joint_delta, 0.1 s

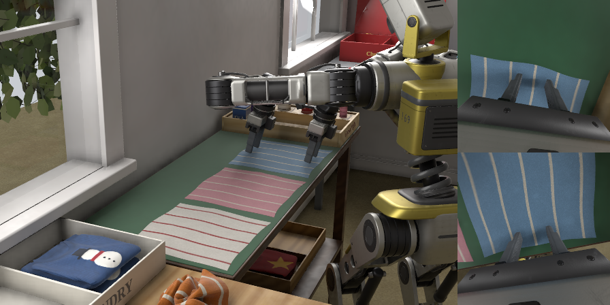R joints 96 -21 -107 90 84 -63 59, 281 207 21, 14 20 -97, 82 -58 0, 50. L joints 74 75 -85 118 67 -85 100, 393 363 21, 14 20 -97, 82 -58 0, 47. Torso joints 297. Base. Camera -1436 772 678, 92 -17 -34, -18 -98 1

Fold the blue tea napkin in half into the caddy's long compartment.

R480503506499481486500500 L496499497499496506502500 T499 B500500500
